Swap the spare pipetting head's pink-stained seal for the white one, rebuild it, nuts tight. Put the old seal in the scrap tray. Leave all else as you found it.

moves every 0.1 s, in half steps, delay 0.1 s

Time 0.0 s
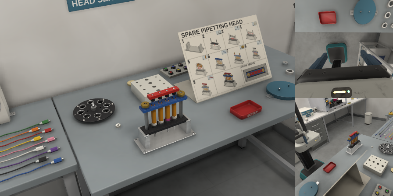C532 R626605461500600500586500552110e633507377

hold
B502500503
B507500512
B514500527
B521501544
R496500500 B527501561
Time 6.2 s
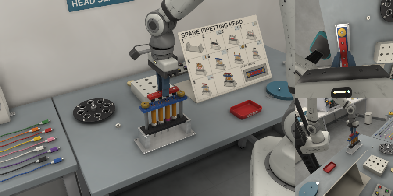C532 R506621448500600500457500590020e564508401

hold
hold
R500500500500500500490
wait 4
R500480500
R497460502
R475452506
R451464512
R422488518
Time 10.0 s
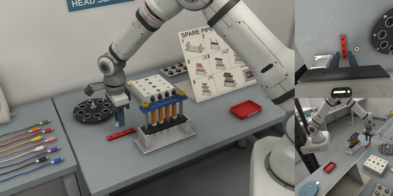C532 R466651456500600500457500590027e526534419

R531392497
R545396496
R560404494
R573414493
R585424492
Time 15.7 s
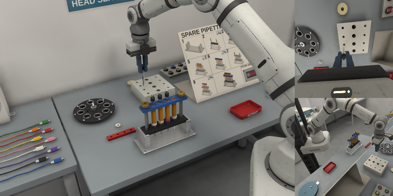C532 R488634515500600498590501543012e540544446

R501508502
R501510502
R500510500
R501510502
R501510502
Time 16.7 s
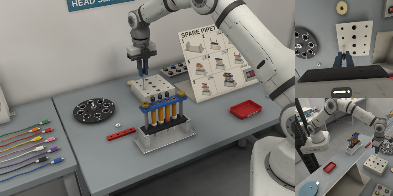C532 R488639516500600498590501543012e539546448

R500506500
R500508500
R500510500
R500512500
R500512500
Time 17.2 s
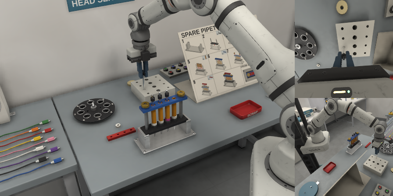C532 R488641516500600498590501543012e539546448

R502512499
R502512499
R500512500
R500510500
R500510500
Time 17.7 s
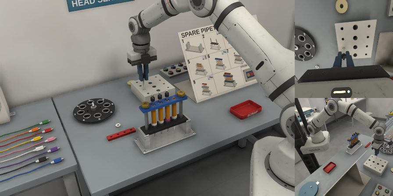C532 R488644516500600499590501543012e539547449

R500510500
R500512500
R500512500
R500512500
R500512500
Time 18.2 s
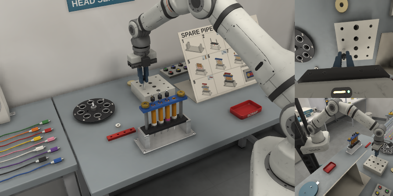C532 R488647516500600498590501543012e538549449

R500512500
R502510499
R502508499
R500504500500500500510
R500502500500500500508
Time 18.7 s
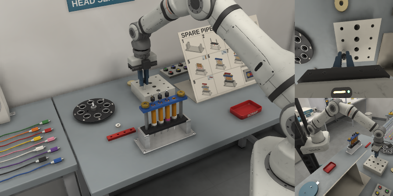C532 R488650516500600499590501543012e538550450

hold
hold
hold
hold
R500476500
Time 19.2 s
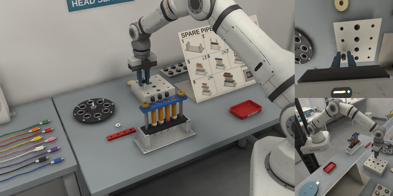C532 R488650516500600498590501543020e537550450

R502450499
R502420492
R506410480500496500500
R513418452500470500500
R523440423502442499503
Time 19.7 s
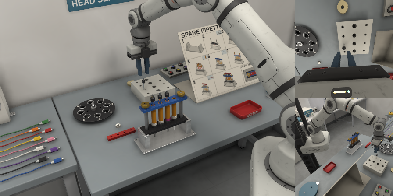C532 R489634514500600499589501546020e540543446

R528458401502428499500
R531466394500428500504
R532470391500428500500
R530472392500428500500
R530470392500428500500
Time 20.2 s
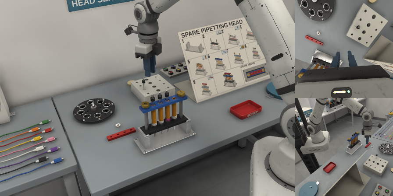C532 R496625489500600500547500588024e549524428

R531470394497428499500
R531470394497428499500
R530472392500428500503
R529474395500430500500
R527480403500434500500
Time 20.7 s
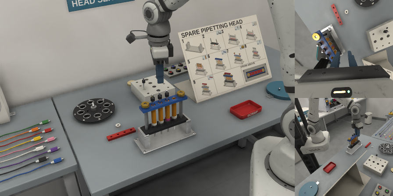C532 R504618462500600500486500599024e561511409

R521506431497452499500
R511536458497472499500
R504554483
R501554494500496500500
R500540500
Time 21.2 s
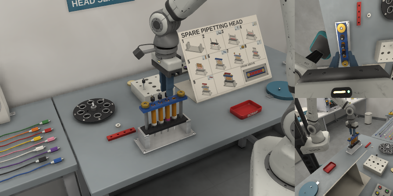C532 R508623449500600499457501590027e566508401

R501524502500500500481
hold
hold
hold
hold
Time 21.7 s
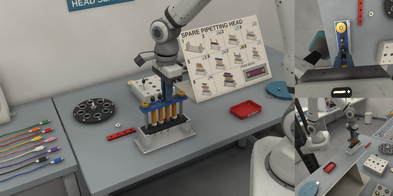C532 R509628449500600499457501590013e563509404

hold
R500500500500500500495
R500500500500500500504
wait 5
R500474500
R500448500
R502416499
R500404504500504500500
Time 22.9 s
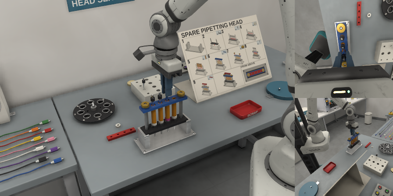C532 R508621449500600499457500590013e565508402

R501412537500522500500
R502438572500542500500
R504466601500558500500
R502482614500566500500
R504490617502568499500
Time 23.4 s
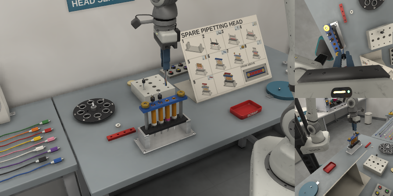C532 R509605464499600499486501599012e569508402

R505492619502568499500
R505492619502568499500
R504490617500568500500
R504490617500568500500
R504492617500570500500
